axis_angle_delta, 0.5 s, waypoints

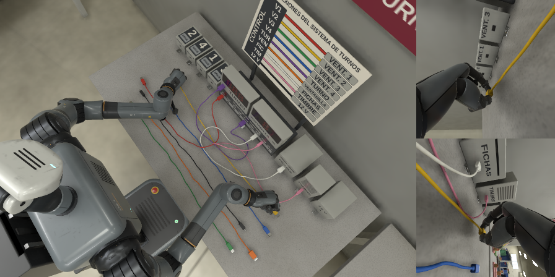R 532 -361 859, 1 -70 -71, 95 -21 23, 0, tips 15 35 124, 25 60 124, 6 44 64, -13 41 57. L 566 372 858, 16 68 -71, -97 -4 -25, 1, tips 15 -34 122, 25 -59 124, 6 -45 63, -14 -43 57. Base. Camera 289 -247 1982, 18 24 -95, 80 -60 0

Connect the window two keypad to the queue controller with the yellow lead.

right position: 0.0 0.0 0.7; rotation: -0.42 0.47 -0.78 0.1; gripper: 0.0; thumb: 0.4 1.1 -0.3; index: -0.1 -1.1 -0.4; middle: 0.0 0.1 -0.1; ring: 0.0 0.0 0.0
left position: 0.0 0.0 0.7; rotation: 0.66 0.51 0.56 0.1; gripper: 0.0; thumb: 0.3 -0.9 -0.2; index: -0.1 0.9 -0.3; middle: 0.0 0.0 0.1; ring: 0.0 0.0 0.0
base: 0.0 0.0 0.0
